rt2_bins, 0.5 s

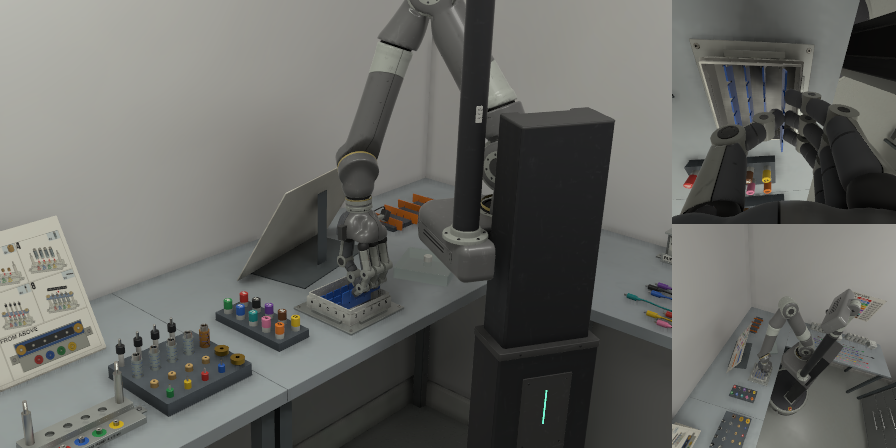R 201 281 82, -8 -4 -100, -87 -49 9, 0, tips 0 -11 175, 30 9 178, 0 9 177, -30 9 177. Camera -1583 871 976, 89 -26 -37, -28 -96 1

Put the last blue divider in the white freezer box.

0 129 128 123 127 128 130 255 128 128 128 128 128 128 128 128 128 128 128 128
